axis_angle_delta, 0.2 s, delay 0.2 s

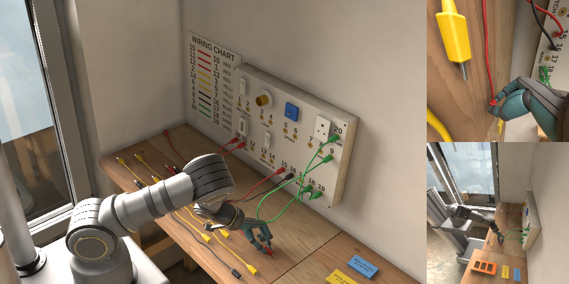R 495 -92 12, 1 -72 -70, 100 1 0, 0, tips 12 32 104, 14 50 106, 5 36 58. Base. Camera -183 -690 993, 52 64 -57, 78 -63 0

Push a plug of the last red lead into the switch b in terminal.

position: -1.1 4.4 3.7; rotation: 0.00 0.30 0.95 0.5; thumb: 0.2 0.8 -0.3; index: 0.1 -1.1 -0.4; middle: 0.0 0.0 -0.3
base: 0.0 0.0 0.0
